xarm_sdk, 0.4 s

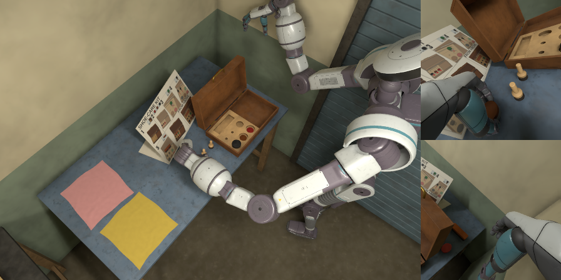R 677 -484 343, 0 0 -100, 100 0 0, 96, tips 21 0 156, 30 116 155, 6 117 154. L 787 235 27, 0 0 -100, -54 84 0, 47, tips 22 -24 153, 30 -91 154, 6 -91 155. Base. Camera 351 987 1608, 20 -48 -85, -93 -38 0
right.set_servo_cartesian([677.1, -483.9, 343.4, -180.0, 0.0, 90.0])
right.set_gripper_position(686)
right.move_thumb(21.4, 0.3, 155.5)
right.move_index(29.7, 116.3, 155.4)
right.move_middle(5.8, 117.1, 154.4)
left.set_servo_cartesian([787.2, 234.9, 27.2, -179.9, 0.1, -147.6])
left.set_gripper_position(334)
left.move_thumb(21.6, -23.9, 153.4)
left.move_index(30.0, -90.9, 154.4)
left.move_middle(5.7, -91.2, 154.7)
base.move(0.0, 0.0, 0.0)

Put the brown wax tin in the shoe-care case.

right.set_gripper_position(540)
right.move_thumb(21.5, 8.6, 153.5)
right.move_index(29.7, 103.5, 154.8)
right.move_middle(5.8, 99.3, 154.5)
left.set_gripper_position(221)
left.move_thumb(21.6, -29.9, 152.6)
left.move_index(29.9, -86.8, 154.5)
left.move_middle(5.7, -88.4, 154.0)
